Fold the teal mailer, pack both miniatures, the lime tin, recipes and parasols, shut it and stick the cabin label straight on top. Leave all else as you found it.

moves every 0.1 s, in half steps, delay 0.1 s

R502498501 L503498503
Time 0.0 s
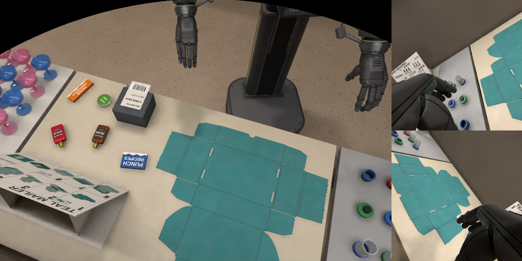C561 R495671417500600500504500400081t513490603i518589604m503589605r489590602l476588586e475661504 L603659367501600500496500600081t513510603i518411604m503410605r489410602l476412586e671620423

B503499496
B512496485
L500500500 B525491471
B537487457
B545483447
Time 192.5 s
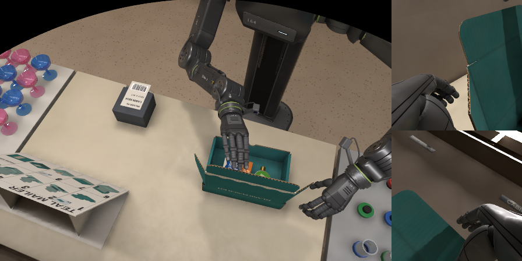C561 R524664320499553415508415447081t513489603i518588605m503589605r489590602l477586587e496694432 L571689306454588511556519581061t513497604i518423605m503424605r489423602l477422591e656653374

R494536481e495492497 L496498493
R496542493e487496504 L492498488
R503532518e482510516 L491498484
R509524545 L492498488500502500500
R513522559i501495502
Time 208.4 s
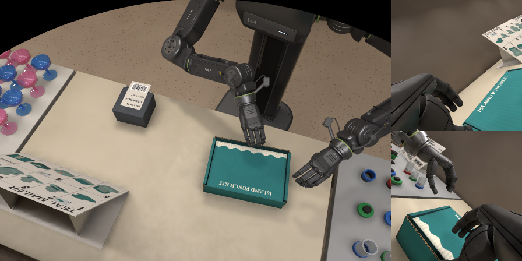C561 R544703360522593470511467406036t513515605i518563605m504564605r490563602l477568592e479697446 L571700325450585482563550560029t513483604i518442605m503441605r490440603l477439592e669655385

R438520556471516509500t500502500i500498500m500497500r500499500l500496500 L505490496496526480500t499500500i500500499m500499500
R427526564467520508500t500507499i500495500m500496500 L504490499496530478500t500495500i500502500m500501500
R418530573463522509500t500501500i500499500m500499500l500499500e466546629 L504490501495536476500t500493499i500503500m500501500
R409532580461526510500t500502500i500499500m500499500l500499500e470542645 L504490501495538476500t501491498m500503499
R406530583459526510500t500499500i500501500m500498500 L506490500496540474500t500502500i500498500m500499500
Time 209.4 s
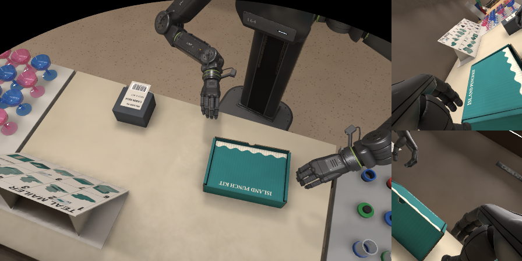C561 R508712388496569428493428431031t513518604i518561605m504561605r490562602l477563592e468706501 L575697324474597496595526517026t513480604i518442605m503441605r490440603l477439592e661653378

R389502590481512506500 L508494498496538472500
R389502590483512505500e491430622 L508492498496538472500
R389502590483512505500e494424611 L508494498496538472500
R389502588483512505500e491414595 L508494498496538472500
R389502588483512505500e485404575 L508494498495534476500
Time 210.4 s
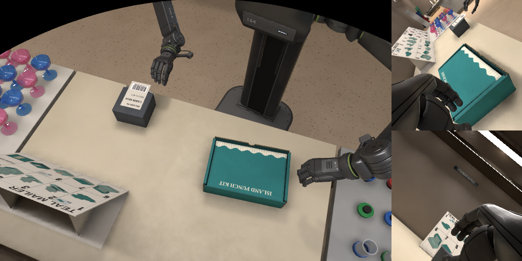C561 R463712424480549415489413452031t513518604i518561605m504561605r490562602l477563592e458667532 L578696323501600497597498477026t513480604i518442605m503441605r490440603l477439592e650650370

R412524547487508504500
R442520530490506503500
R469512516 L501498502
R490504507498504501500
hold
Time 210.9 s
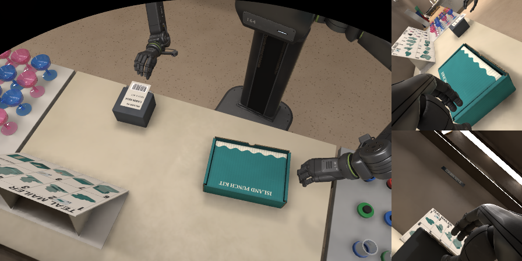C561 R449715431476542412489409460031t513518604i518561605m504561605r490562602l477563592e458666532 L578696323501600497597498478026t513480604i518442605m503441605r490440603l477439592e650650370

hold
hold
hold
R501498502
R501496504
hold
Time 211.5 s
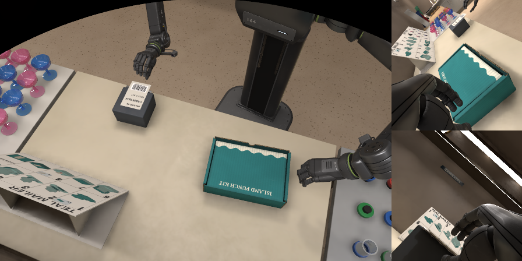C561 R449715432475542413489409460031t513518604i518561605m504561605r490562602l477563592e458666532 L578696323501600497597498478026t513480604i518442605m503441605r490440603l477439592e650650370

hold
hold
R495500483t500501500i500498500m500498500r500498500l500499500
R489500464i500499500m500499500r500497500l500497500
R484498448t500506499i500497499m500498499
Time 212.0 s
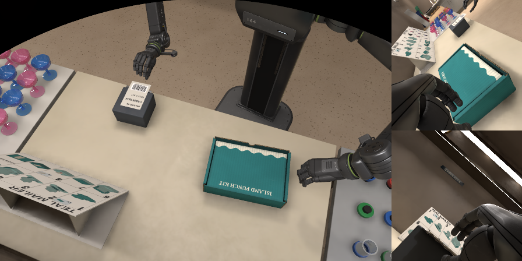C561 R448715429475542413489409460029t513518604i518560605m504560605r490560602l477562592e459669532 L578696323501600497597498478026t513480604i518442605m503441605r490440603l477439592e650650370

R486498446t500500501i499500500m499500500
R490498459t500503500i500498500m500499500l500499500
Rt500500501i500500501m500499501
Rt500503499i500499500m500499500
R500498500t500508498i500496499m500498499r500495500l500495500
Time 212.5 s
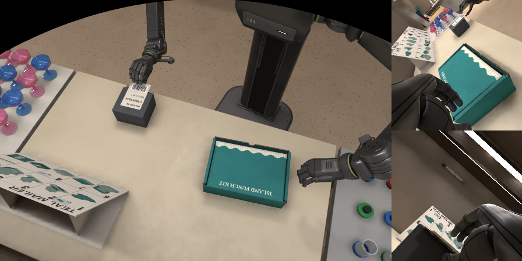C561 R446715422475542413489409460025t513521604i518559605m503559605r490559602l477560592e462677532 L578696322501600497597498478026t513480604i518442605m503441605r490440603l477439592e650650370

Rt500504500i500495500m500495500
Rr500495500l500495500
Rt500500501i500497500r500495500l500495500
Rt500502500i500495500m500495500r500495500l500495500
Rt500504500i500495500m500495500r500495500l500495500
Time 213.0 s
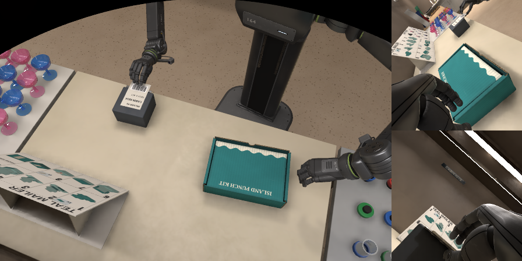C561 R446715422475542413489409460013t513526604i517552605m503552605r490550602l477552592e462677532 L578696322501600497597498478026t513480604i518442605m503441605r490440603l477439592e650650370

Rt500504500i500496500m500495500r500495500l500495500
Rt500504500i500495500m500495500r500495500l500495500
Rt500504500i500495500m500495500r500495500l500494500
Rt500504500i500495500m500494500r500495500
Rt500504500i500495500m500495500r500497500
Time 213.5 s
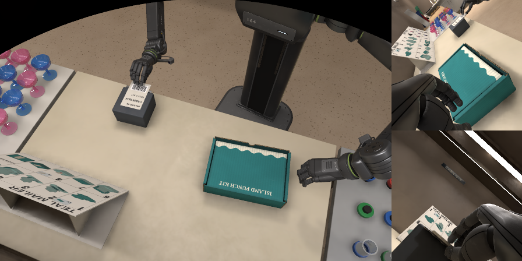C561 R446715422475542413489409460002t513531604i517545606m503545606r490544602l477545592e462677532 L578696322501600497597498478026t513480604i518442605m503441605r490440603l477439592e650650370

Rt500504500
Rt500504499i500498499m500499499r500496500l500496500
Rt501509497i500496498m500498498
Rt501513495i499495497m500497498r500497499
Rr500497498
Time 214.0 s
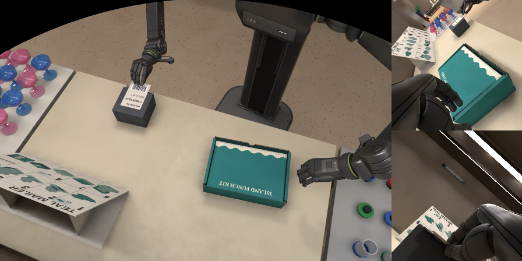C561 R446715422475542413489409460000t513532605i518542605m503543605r489541603l477541592e462677532 L578696322501600497597498478026t513480604i518442605m503441605r490440603l477439592e650650370

Rt501515495i500494498m500496499
Ri500494498
Rr501497499
hold
hold
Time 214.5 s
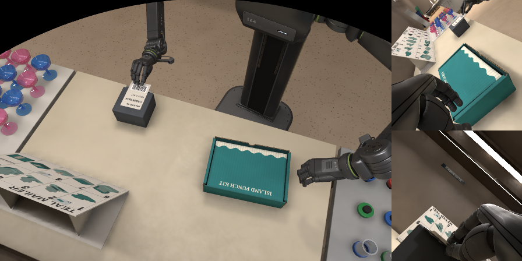C561 R446715422475542413489409460000t513533605i518542606m503543606r489541603l477540592e462677532 L578696323501600497597498478026t513480604i518442605m503441605r490440603l477439592e650650370

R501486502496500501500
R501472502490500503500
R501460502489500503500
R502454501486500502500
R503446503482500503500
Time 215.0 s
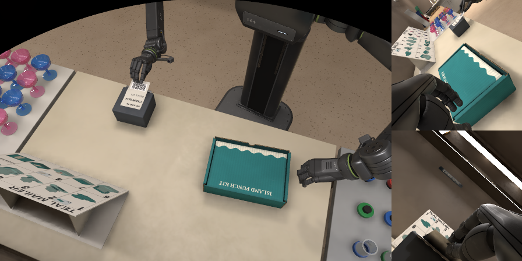C561 R446710421474537411490407465000t513534605i518542606m503543606r489539602l477540592e461675532 L578696322501600497597498478026t513480604i518442605m503441605r490440603l477439592e650650370

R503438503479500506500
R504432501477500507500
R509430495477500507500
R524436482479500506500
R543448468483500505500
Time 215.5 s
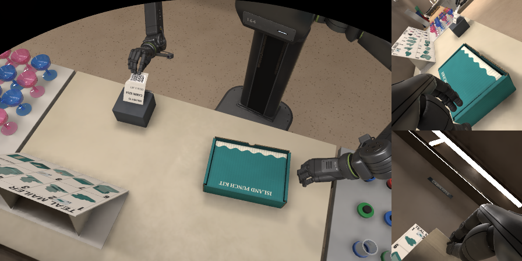C561 R447696421473522406494402479000t513534604i518542606m503543606r490538602l477540592e460673531 L578696322501600497597498478026t513480604i518442605m503441605r490440603l477439592e650650370

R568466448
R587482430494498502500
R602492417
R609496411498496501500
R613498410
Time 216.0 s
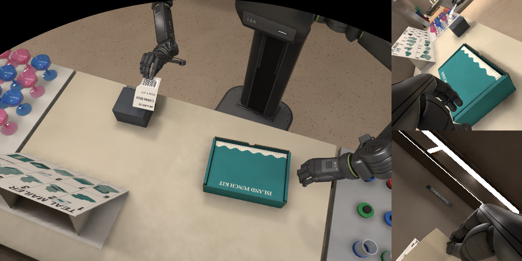C561 R464692407473517405495401484000t513534604i518542606m503543606r490538602l477540592e468695525 L578696323501600497597498478026t513480604i518442605m503441605r490440603l477439592e650650370

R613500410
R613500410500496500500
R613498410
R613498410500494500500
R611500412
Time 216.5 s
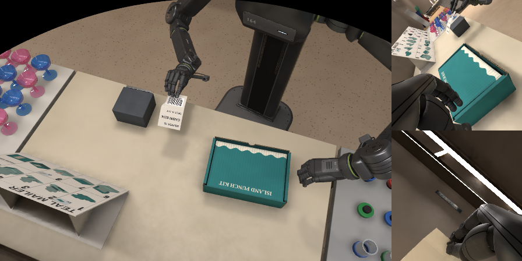C561 R486692388474517405496401484000t513534604i518542606m503543606r490538602l477540592e482716506 L578696322501600497597498478026t513480604i518442605m503441605r490440603l477439592e650650370

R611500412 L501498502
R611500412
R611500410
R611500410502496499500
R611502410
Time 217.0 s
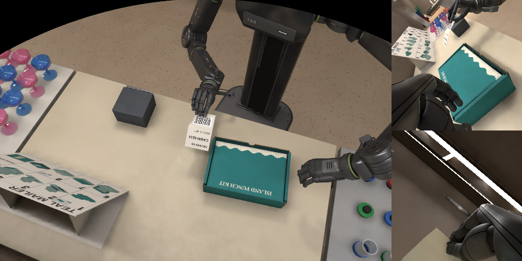C561 R508692369475516405496401484000t513534604i518542606m503543606r490538602l477540592e498725485 L578696322501600497597498478026t513480604i518442605m503441605r490440603l477439592e650650370

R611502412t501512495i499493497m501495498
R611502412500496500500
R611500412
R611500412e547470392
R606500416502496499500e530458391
